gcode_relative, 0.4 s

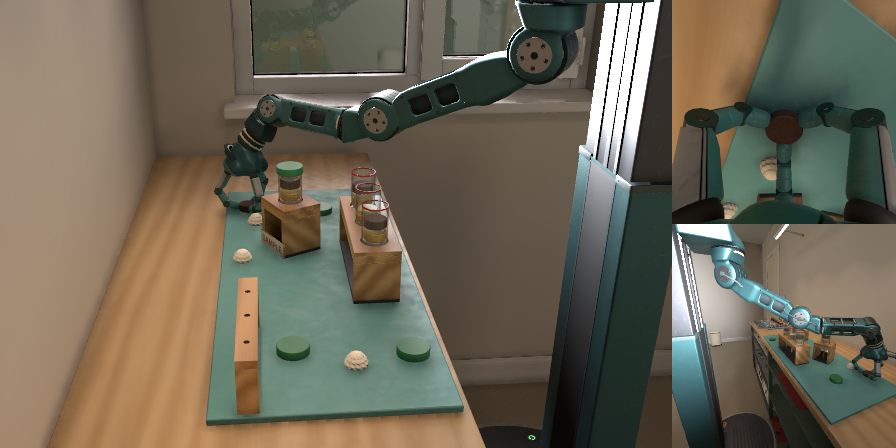R 613 -329 14, -1 1 -100, -100 9 1, 35, tips 0 -26 136, 22 13 136, -22 13 136. Base. Camera 599 1333 703, -10 -91 -40, -99 11 0

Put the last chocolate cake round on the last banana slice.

G91 G1 X0.1 Y-0.2 Z13.8 A0.0 B0.0 C0.0 S18.9
